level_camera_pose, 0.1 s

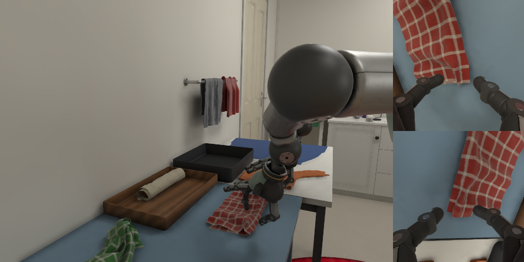R 275 380 944, -42 91 -7, -91 -41 6, 40, tips 0 -30 145, 23 103 129, 0 28 146, -23 102 129. L 166 379 727, -20 91 38, 61 41 -68, 40, tips 0 30 145, 23 -103 129, 0 -28 147, -23 -102 129. Camera 448, 0 19 98, 100 0 0
R569595486458591493409459506040t500500500i500500500m500500500r500500500 L542595432480591538561541432040t500500500i500500500m500500500r500500500

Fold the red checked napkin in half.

R569591486465593490407464500040 L541591432486593534557536426041m500499500
